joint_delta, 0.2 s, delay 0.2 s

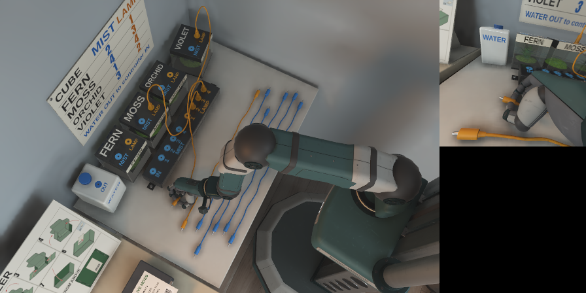R joints -25 72 107 -48 44, 544 264 3, 12 52 -85, 99 -15 5, 1, tips 19 34 106, 19 56 107, 6 44 65. Torso joints 725. Base. Camera 253 470 1361, 19 -31 -93, -83 -56 2

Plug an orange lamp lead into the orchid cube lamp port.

R523355614516394499t500507496i502493496m500501497 B500500500
